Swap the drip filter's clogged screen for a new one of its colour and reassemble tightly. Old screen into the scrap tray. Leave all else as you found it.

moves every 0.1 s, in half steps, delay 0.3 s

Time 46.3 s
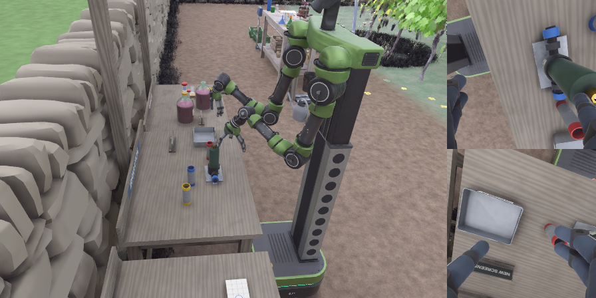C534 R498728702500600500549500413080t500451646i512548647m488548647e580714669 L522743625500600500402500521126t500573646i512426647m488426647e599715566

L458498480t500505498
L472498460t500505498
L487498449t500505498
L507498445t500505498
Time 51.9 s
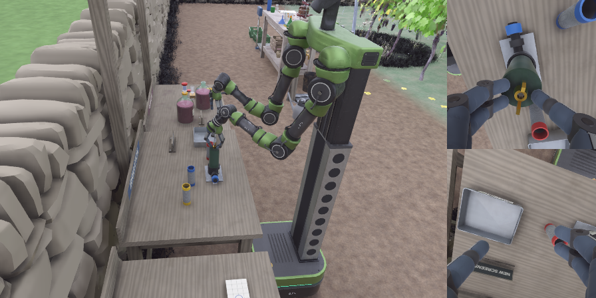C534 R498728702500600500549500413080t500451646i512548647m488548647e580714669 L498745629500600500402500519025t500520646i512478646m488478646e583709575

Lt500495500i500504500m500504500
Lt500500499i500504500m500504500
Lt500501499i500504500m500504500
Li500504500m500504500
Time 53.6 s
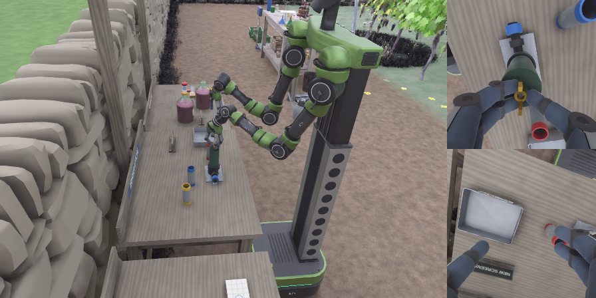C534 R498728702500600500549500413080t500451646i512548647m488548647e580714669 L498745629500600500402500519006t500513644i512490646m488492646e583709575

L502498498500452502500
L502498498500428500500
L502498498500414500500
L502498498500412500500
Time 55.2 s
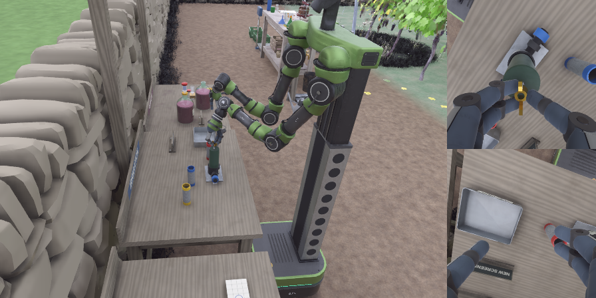C534 R498728701501600500550500413080t500451646i512548647m488548647e580714668 L498740629500600500420500440005t500513644i512490646m488493645e577704584

R503498381500460500500 L518470414
R504498389498456500500 L522484389
R504496397498456500500 L523492377
R505496403498456500500 L522496375498498500500
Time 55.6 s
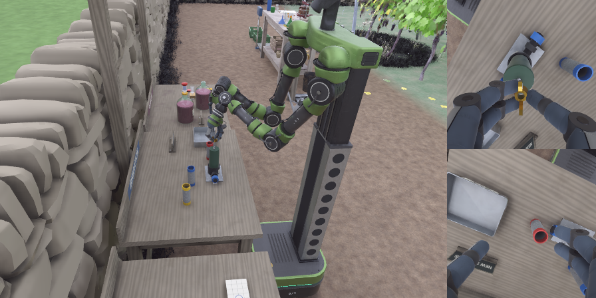C534 R498727685501600501559500419080t500451646i512548647m488548647e583715665 L498732625500600500420500440005t500513644i512490646m488493645e576704583

R503498405498456500500 L522496375
R501498405498456500500 L522496375500496498500
R501498403498456500500 L522498375i500513494m500507497
R502498395498456500500 L524498375500496500500
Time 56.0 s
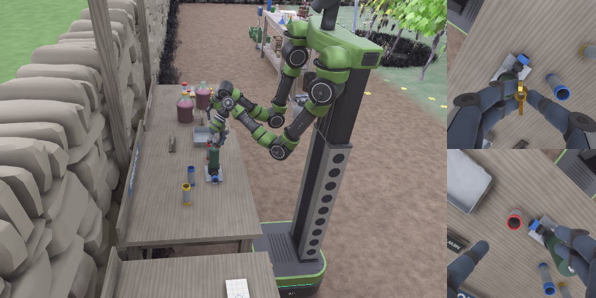C534 R498727666501600501578500438080t500451646i512548647m488548647e586715662 L502730605500600501420500440005t500513644i512490646m488493645e583710573

R502500389500458502500 L524498375
R503512387500462502500 L524496375498496500500
R504528393500470500500 L522496375
R503542421498480500500 L523498379
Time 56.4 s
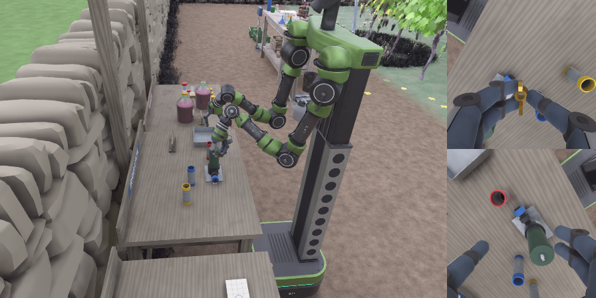C534 R498727649501600500592500461080t500451646i512548647m488548647e586715660 L505730583500600501421501438005t500513644i512490646m488493645e590713564

R502546454498490500500 L522498387
R502532482498496500500 L517498408
R504516496 L514496432
L509498463
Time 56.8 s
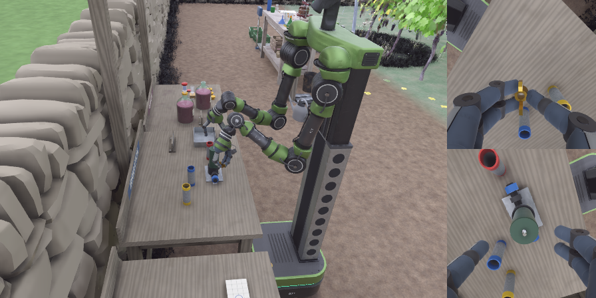C534 R498732630500600501598500481080t500451646i512548647m488548647e586715658 L509729558500600501422501437005t500513644i512490646m488493645e598715556

L504498484
hold
hold
hold
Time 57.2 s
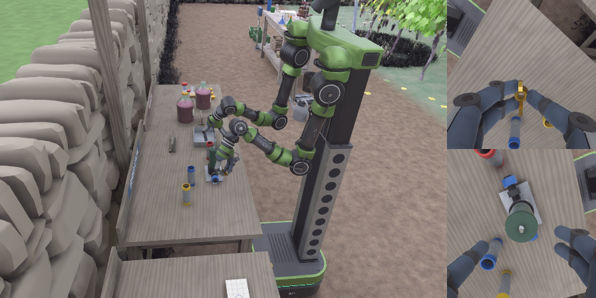C534 R498736628500600501598500482080t500451646i512548647m488548647e587715658 L511729547500600500422501437005t500513644i512490646m488493645e600716555

hold
hold
R502498504 L502498504
hold
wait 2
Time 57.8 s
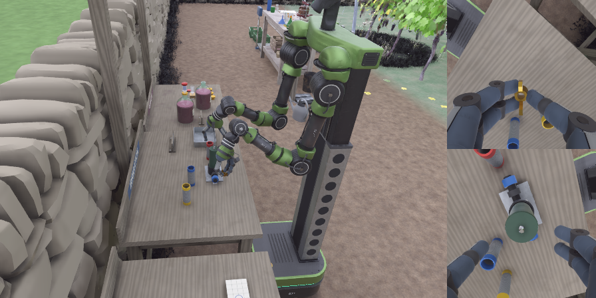C534 R498736628500600500598500482080t500451646i512548647m488548647e587715658 L511729547500600500422500437005t500513644i512490646m488493645e600716555

hold
R502524500t500503500i500498500m500498500
R502550500t500515499i500489500m500489500
R502584500t500505500i500496500m500496500 L502500502
R502600502t500517498i500486499m500486499
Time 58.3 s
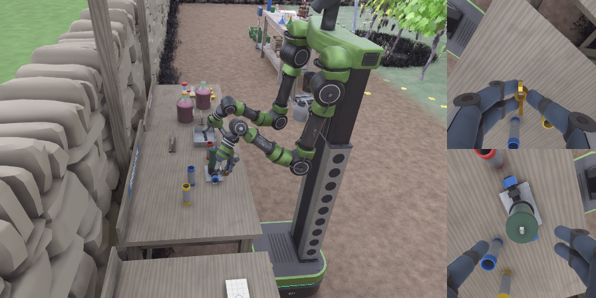C534 R498736629500600500598500482080t500451646i512548647m488548647e587715658 L511729547500600500422500437005t500513644i512490646m488493645e600716555

R502596502t500494500i500503500m500503500
R502574502i500505500m500505500
R502544500 L502498500
hold
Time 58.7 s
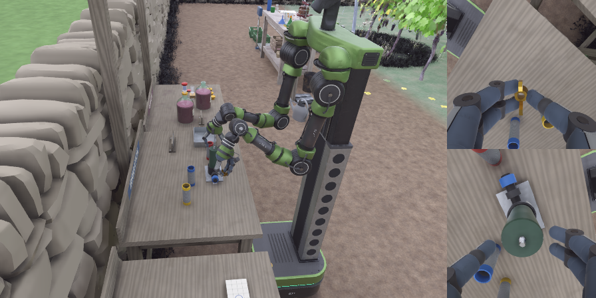C534 R498750628501600500598500482056t500464645i512538647m488538647e591716660 L511729547500600500422500437005t500513644i512490646m488493645e600716555

hold
hold
hold
Rt500505500i500495500m500495500
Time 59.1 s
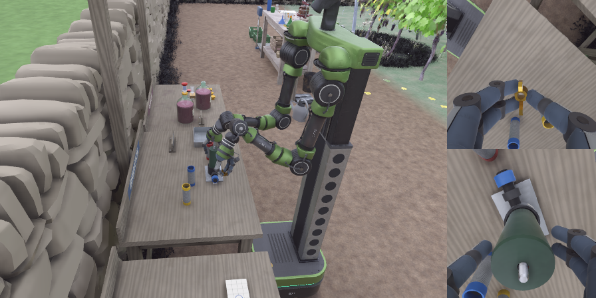C534 R498758629500600500598500482073t500455645i512544647m488544647e593716661 L511729547500600500422500437005t500513644i512490646m488493645e600716555

hold
Rt500505500i500495500m500495500
Rt500505500i500495500m500495500
Rt500505500i500495500m500495500
Rt500505500i500495500m500495500
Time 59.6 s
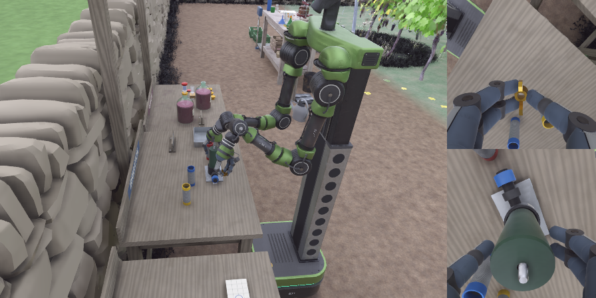C534 R498758628500600500598500482066t500458645i512541647m488541647e593716661 L511729547500600500422500437005t500513644i512490646m488493645e600716555

Rt500505500i500495500m500495500
Rt500505500i500495500m500495500
Rt500499500i500499500m500495500
Rt500505499i500496499m500496499
